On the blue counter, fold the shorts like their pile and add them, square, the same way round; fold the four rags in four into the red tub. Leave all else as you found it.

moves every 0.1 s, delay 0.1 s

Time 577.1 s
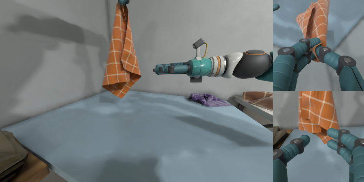C514 R521502336408506538538500592030t500476646i512523646m488523647e625504258 L486447343487597521401488492000t500497643i512495647m488497647e453411272 E495515

R499499497500505500500 L499500502500483494500
R499498497500506500500 L499501502500483494500
R499499497500506500500 L498501503501483495500
R499498497500505500500 L499500502501484495500
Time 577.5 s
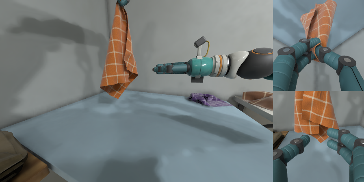C514 R521501335411506546546500589030t500476646i512523646m488523647e628499257 L486447344490598519406496466000t500497643i512495647m488497647e453412273 E495515

R499499497500505500500 L499500502500483495500
R500499498500505500500 L498501502500483495500
R500499498500504500500 L499501502500487496500
R500499499500503500500 L499500501501491497500
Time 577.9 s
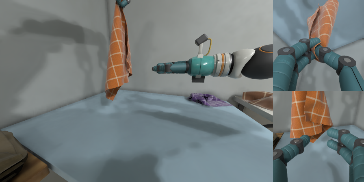C514 R521501334415506553553500585030t500476646i512523646m488523647e630491258 L485448345492598517418503443000t500497643i512495647m488497646e453413274 E495515

L500500500501495498500
hold
hold
hold
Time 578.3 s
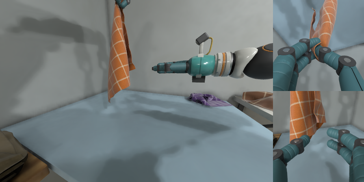C514 R521501333417506555555500583030t500476646i512523646m488523647e630488259 L485448346494598518423507437000t500497643i512495647m488497646e452412274 E495515

hold
hold
hold
hold
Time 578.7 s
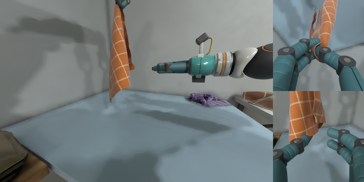C514 R521501333417506555555500583030t500476646i512523646m488523647e630488259 L485448346494598518423507437000t500497643i512495647m488497646e452412274 E495515

hold
hold
hold
hold
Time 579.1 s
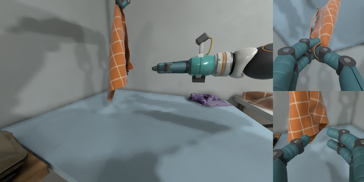C514 R521501333417506555555500584030t500476646i512523646m488523647e630488259 L485448346494598518423507437000t500497643i512495647m488497646e452412274 E495515

hold
hold
hold
hold
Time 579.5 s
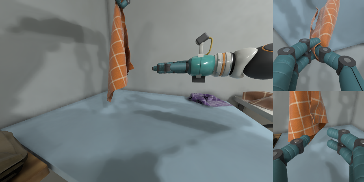C514 R521501333417506555555500584030t500476646i512523646m488523647e630488259 L485448346494598518423507437000t500497643i512495647m488497646e452412274 E495515

hold
hold
hold
hold
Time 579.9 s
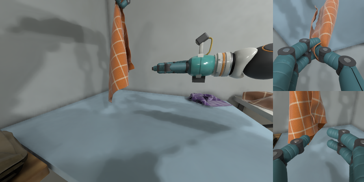C514 R521501333417506555555500584030t500476646i512523646m488523647e630488259 L485448346494598518423507437000t500497643i512495647m488497646e452412274 E495515

hold
hold
hold
hold
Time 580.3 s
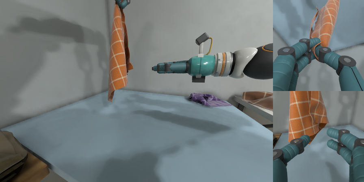C514 R521501333417506555555500584030t500476646i512523646m488523647e630488259 L485448346494598518423507437000t500497643i512495647m488497646e452412274 E495515

hold
hold
hold
hold
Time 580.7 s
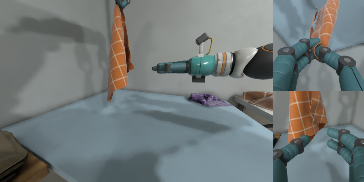C514 R521501333417506555555500584030t500476646i512523646m488523647e630488259 L485448346494598518423507437000t500497643i512495647m488497646e452412274 E495515

hold
hold
hold
hold
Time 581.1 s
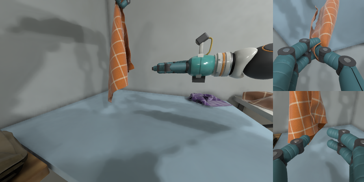C514 R521501333417506555555500584030t500476646i512523646m488523647e630488259 L485448346494598518423507437000t500497643i512495647m488497646e452412274 E495515

hold
hold
hold
hold
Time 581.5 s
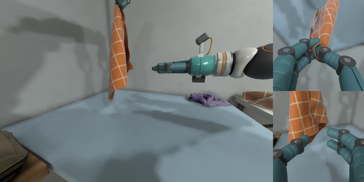C514 R521501333417506555555500584030t500476646i512523646m488523647e630488259 L485448346494598518423507437000t500497643i512495647m488497646e452412274 E495515

hold
hold
hold
hold
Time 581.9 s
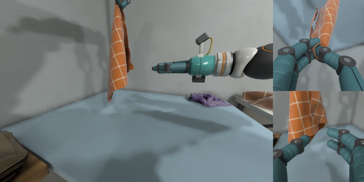C514 R521501333417506555555500584030t500476646i512523646m488523647e630488259 L485448346494598518423507437000t500497643i512495647m488497646e452412274 E495515

hold
hold
hold
hold
hold
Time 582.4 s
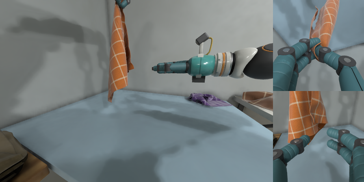C514 R521501333417506555555500584030t500476646i512523646m488523647e630488259 L485448346494598518423507437000t500497643i512495647m488497646e452412274 E495515

hold
hold
R496499500500500499500t500501500m500499500
R492498502499500498500
